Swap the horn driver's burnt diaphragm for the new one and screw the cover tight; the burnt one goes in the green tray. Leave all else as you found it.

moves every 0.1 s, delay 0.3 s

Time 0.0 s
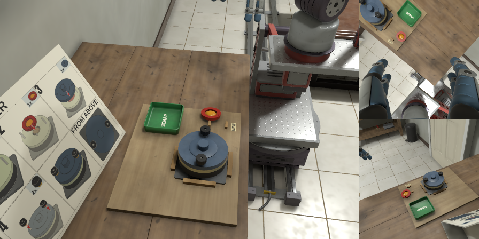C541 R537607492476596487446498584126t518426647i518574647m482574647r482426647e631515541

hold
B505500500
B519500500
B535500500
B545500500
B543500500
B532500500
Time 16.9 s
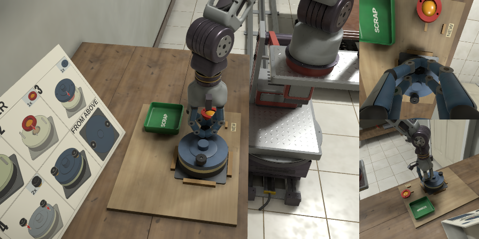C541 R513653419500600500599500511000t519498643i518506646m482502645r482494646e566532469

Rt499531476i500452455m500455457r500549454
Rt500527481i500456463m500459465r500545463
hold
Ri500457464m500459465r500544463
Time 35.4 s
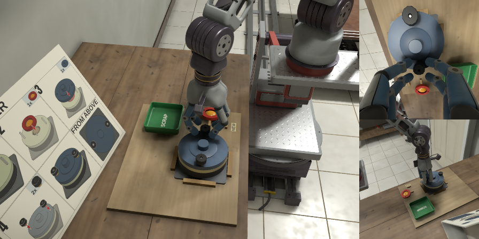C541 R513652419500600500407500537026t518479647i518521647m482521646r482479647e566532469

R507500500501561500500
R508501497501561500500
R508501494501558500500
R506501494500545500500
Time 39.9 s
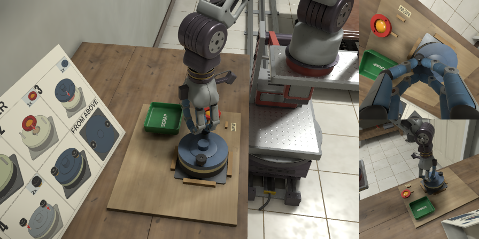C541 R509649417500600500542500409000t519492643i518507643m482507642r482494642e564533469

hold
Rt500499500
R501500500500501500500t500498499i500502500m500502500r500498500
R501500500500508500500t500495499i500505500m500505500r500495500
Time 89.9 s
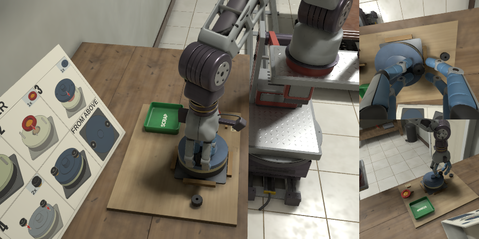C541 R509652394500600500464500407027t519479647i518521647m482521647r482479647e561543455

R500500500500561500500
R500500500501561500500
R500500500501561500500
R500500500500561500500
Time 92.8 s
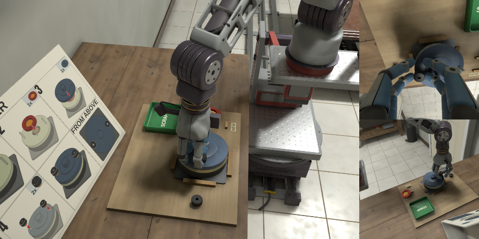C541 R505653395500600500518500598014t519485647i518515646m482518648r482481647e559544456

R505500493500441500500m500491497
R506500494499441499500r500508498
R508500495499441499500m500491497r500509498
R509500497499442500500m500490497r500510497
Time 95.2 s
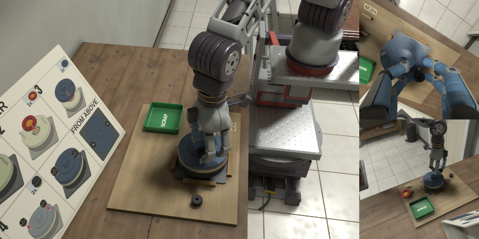C541 R513648396500600500536500407014t519485647i518515646m482517647r482482647e565539458

Rr500518493
R499500500m500481493
R498498498500505500500m500481492
R495497495500513500500m500480492r500519493
R490497490500527501500
R484499486500541501500r500519492
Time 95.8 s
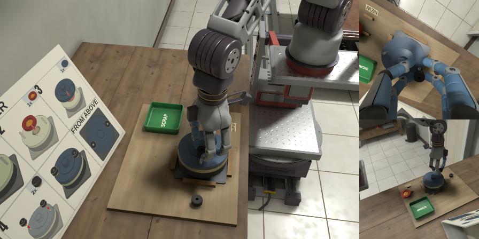C541 R513647396500600500536500407014t519485647i518515646m482517647r482483647e565539458

R481500483500550500500m500479492r500520492
R479501481500553500500
R479501481500554500500m500479491r500521492
R479501481500555500500
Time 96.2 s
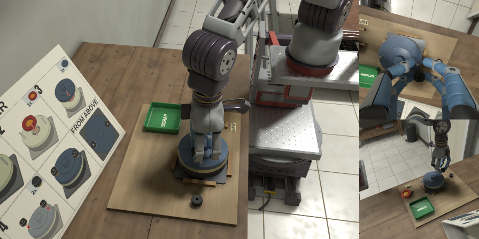C541 R509646392500600500501500400014t519485647i518515646m482517647r482483647e563541456

R479500481500555500500m500478491r500521491
R479500480500555500500r500522491
R479501481500554500500
R479502481501554501500m500478490
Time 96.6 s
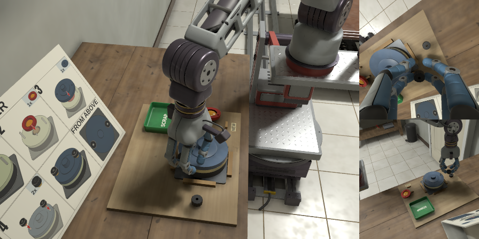C541 R500646385500600500431500427014t519485647i518515646m482517647r482483647e557550451

R479509481501554501500m500477490r500523490
R481518482500550501500
R487533489499534500500
R494543495500516500500r500524490
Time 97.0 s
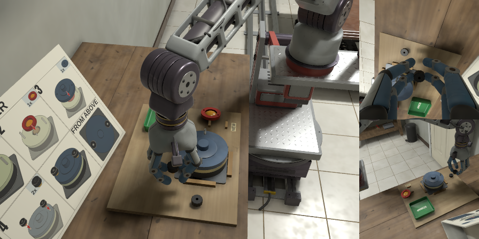C541 R492646377500600500400500496014t519485647i518515646m482517647r482483647e551561445

R498541499500505500500m500476490
R500530500r500525489
R500517501m500476489
R501512500
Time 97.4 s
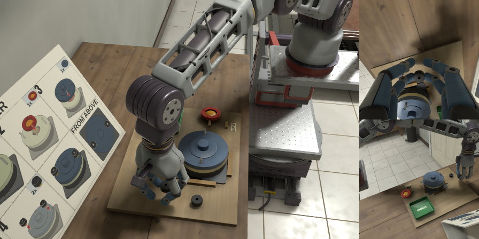C541 R486658372501600500410500544014t519485647i518515646m482517647r482483647e546573440

R500506500m500475489
Rr500526489
Rr500526489
Rr500526488
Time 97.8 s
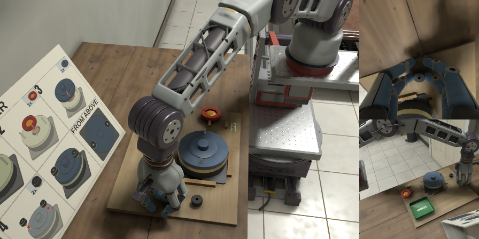C541 R486667372500600500411500545014t519485647i518515646m482517647r482483647e545577439

Rt500498500i500502500m500476489r500525489
Rt500495500i500505500m500480490r500521490
Rt500491500i500508500m500484491r500517491
Rt500489500i500511500m500489492r500512492
Rt500489500i500512500m500494494r500507494
R500500500t500489500i500512500m500500496r500501496
Rt500489500i500512500m500507499r500494498
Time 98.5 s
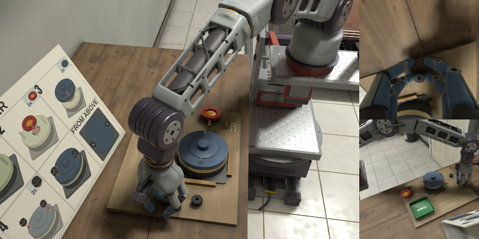C541 R486667372500600500411500545023t519480647i518519646m482517646r482483646e545577439

Rt500489500i500512500m500513501r500486500
Rt500489500i500512500m500520502r500479502
R500498500t500489500i500512500m500524504r500476504
R500496500t500489500i500512500m500522503r500478503
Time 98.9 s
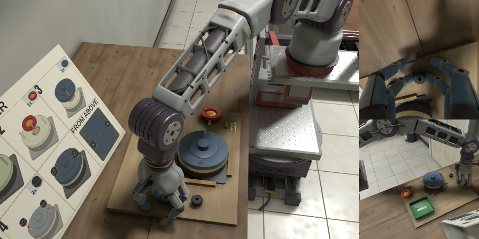C541 R486668372500600500411500545051t519466647i518533647m482520642r482481642e545577439

R500492500t500489500i500512500m500518502r500482502
R500488500t500489500i500512500m500514500r500485501
R500484500t500489500i500512500m500513500r500487500
R500481500t500489500i500512500m500512500r500488500
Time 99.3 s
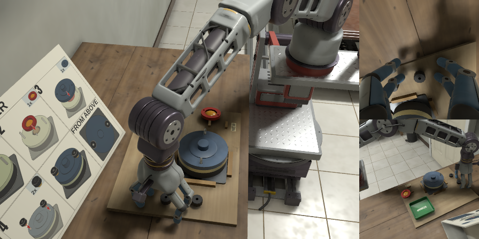C541 R486667372500600500411500545079t519453647i518547647m482545646r482456646e545577439

R500477500t500489500i500511500m500512500r500488500
R500473500t500489500i500511500m500511500r500488500
R501471502500499500500t500491500i500508500m500509500r500491500
R504473506
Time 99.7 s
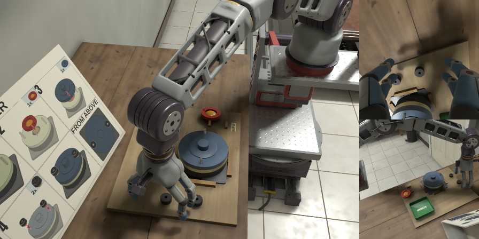C541 R486661372500600500411500545107t519439647i518562647m482562647r482439647e546574440

R510480514500497500500
R515489521500495500500
R517496525500494500500m500499500
R517500526500493500500
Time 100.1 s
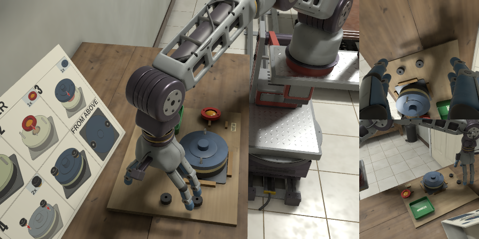C541 R487650373500600500410500544126t519426647i518574647m482574647r482426647e548569442

R518501526500493500500
R518501526500494500500
R518501525501494500500
R518502525501493500500
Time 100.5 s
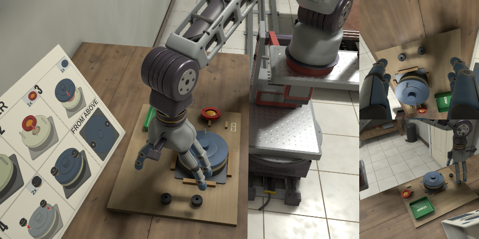C541 R493647382500600500407500537126t519426647i518574647m482574647r482426647e553555448

R518501525500493499500
R518501526500494499500
R516501523500495500500
R514501521500495500500
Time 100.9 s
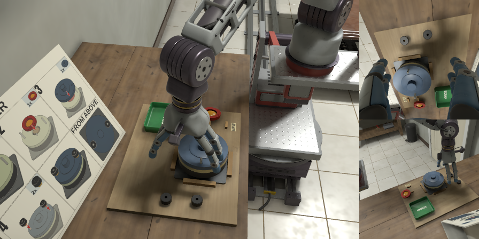C541 R501648393499600500404499528126t519426647i518574647m482574647r482426647e558545455

R511501517500496500500
R509501513501497500500
R506501509501498500500
R504500505
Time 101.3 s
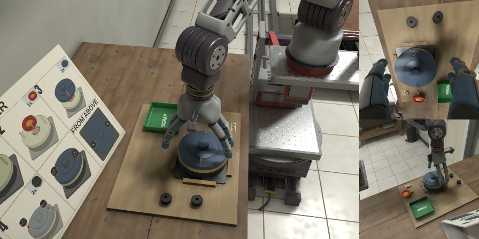C541 R508649402500600500402500520126t519426647i518574647m482574647r482426647e563538461

R502500503500499499500
hold
R499500500500500500500
hold
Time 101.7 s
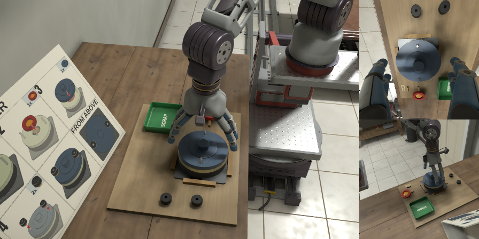C541 R511649406500600500401500517126t519426647i518574647m482574647r482426647e565536464

hold
R500504499
R500510499
R501517500
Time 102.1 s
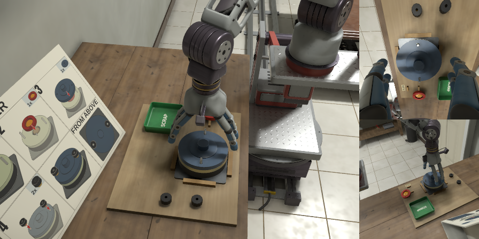C541 R511649406500600500401500516126t519426647i518574647m482574647r482426647e565536464

R501521500
R500518500
R500513500
R500506500
